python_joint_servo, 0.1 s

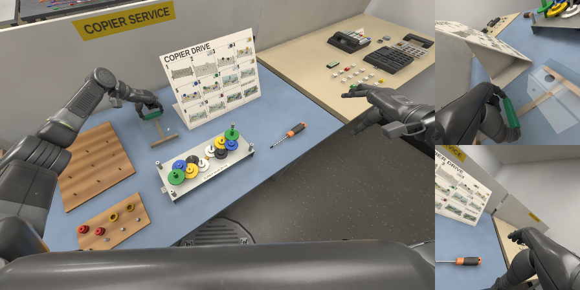R joints -31 63 45 131 57 -52 22, 406 -413 221, 42 2 -91, 91 4 42, 96, tips 15 -12 123, 21 106 124, 4 106 125, -13 107 122, -28 104 102. L joints 61 36 -51 55 90 -69 -59, 597 270 41, 0 0 -100, -46 89 0, 43, tips 15 -7 125, 15 -87 125, 6 -44 69, -10 -40 61, -21 -39 55. Torso joints 295. Base. Head -2 55. Camera 81 -3 573, 54 -2 -84, -3 -100 0
right.servo_j([-0.539, 1.095, 0.779, 2.285, 0.992, -0.907, 0.385])
right.gripper.move(0.096)
right.move_thumb(0.015, -0.012, 0.123)
right.move_index(0.021, 0.106, 0.124)
right.move_middle(0.004, 0.106, 0.125)
right.move_ring(-0.013, 0.107, 0.122)
right.move_little(-0.028, 0.104, 0.102)
left.servo_j([1.066, 0.634, -0.887, 0.957, 1.568, -1.209, -1.022])
left.gripper.move(0.043)
left.move_thumb(0.015, -0.007, 0.125)
left.move_index(0.015, -0.087, 0.125)
left.move_middle(0.006, -0.044, 0.069)
left.move_ring(-0.010, -0.040, 0.061)
left.move_little(-0.021, -0.039, 0.055)
torso.move(0.295)
base.move(0.000, 0.000, 0.000)
head.move(-0.034, 0.960)

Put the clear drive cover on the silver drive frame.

left.gripper.move(0.028)
left.move_thumb(0.016, -0.022, 0.124)
left.move_index(0.016, -0.072, 0.125)
left.move_middle(0.006, -0.044, 0.066)
left.move_ring(-0.010, -0.040, 0.058)
left.move_little(-0.020, -0.039, 0.054)
